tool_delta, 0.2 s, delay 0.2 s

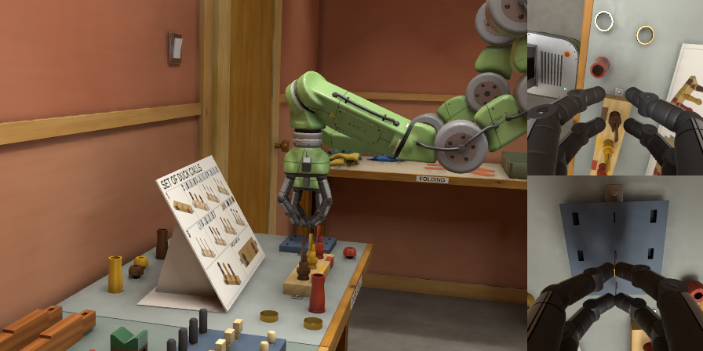R 132 401 1767, 0 100 0, 96 0 -27, 0, tips 18 -7 147, 18 7 147, -18 5 147, -18 -7 146. L 92 293 1313, 0 100 -1, -100 0 10, 19, tips 19 17 146, 18 -18 147, -18 -18 146, -18 17 146. Base. Camera 1301, 0 15 99, 100 -3 0

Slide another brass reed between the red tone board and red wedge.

R462533454506497500500t500504499i500494498m500494498r500507498 L500500500500500500501t500500500i500500500m500500499r500499500 B500500500
